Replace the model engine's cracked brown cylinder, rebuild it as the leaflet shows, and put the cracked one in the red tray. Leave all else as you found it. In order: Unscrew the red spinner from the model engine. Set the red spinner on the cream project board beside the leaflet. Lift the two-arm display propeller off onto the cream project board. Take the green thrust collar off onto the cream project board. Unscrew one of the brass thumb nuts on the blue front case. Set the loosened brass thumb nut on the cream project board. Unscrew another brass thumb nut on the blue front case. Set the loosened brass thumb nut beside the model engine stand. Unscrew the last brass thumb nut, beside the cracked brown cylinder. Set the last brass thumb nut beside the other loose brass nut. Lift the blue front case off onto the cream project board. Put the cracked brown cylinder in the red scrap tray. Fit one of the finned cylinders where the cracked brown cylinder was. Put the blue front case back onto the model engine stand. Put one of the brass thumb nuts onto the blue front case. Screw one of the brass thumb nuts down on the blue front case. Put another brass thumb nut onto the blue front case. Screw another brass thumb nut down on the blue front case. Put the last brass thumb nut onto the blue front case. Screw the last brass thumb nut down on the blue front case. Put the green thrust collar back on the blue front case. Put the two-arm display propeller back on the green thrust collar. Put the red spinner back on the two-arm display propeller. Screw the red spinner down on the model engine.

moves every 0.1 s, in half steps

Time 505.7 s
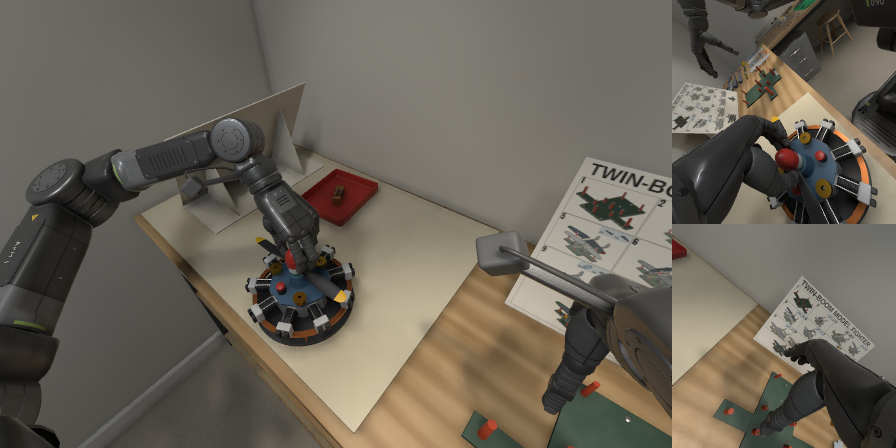C543 R551581286500600500566500575096t515488623i521606624m504606625r487607622l472604602e553572200 L470604341500600500429500570038t515480624i523427625m507427625r490460565l479461559e380570353

L498498499502490501500r500499501
L498498499500470500500
L498498499500444500500
L498496499500418500500
L498496499500402500500e451468482
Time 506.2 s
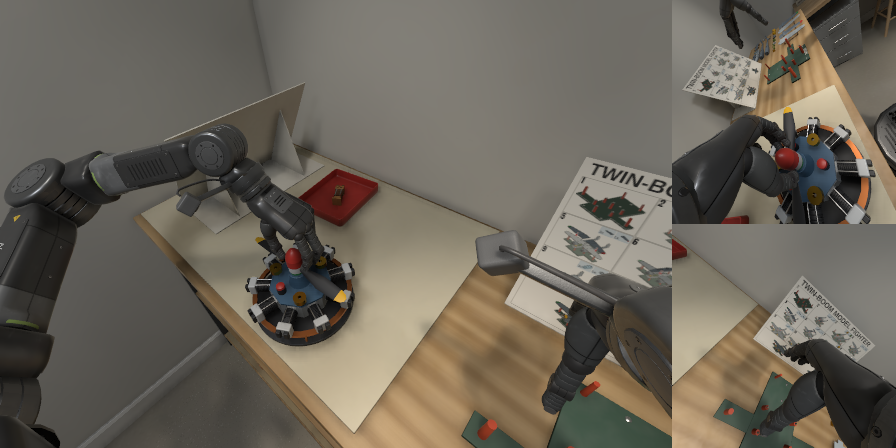C543 R551581286500600500566500575096t515488623i521606624m504606625r487607622l472604602e553572200 L470604341500600500406500533038t515480624i523427625m507427625r490460566l478461560e373569351

L500496497501400498500
L500498497500402500500
L500498497500404500500
L500498497500402500500
L500496497501398498500e546444488
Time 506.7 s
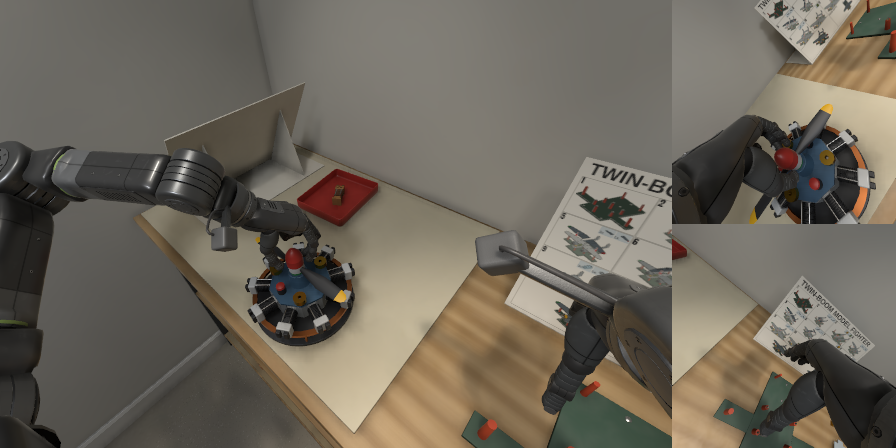C543 R551581286500600500566500575096t515488623i521606624m504606625r487607622l472604602e553572201 L469604341499600500409499458038t515480624i523427625m507427625r490460566l478461560e370559348

L501496498501394498500
L500496500500390500500e583436482
L500498500500386500500
L500498500500386500500e608446470
L498498499500386500500t500497500i500503500m500504500
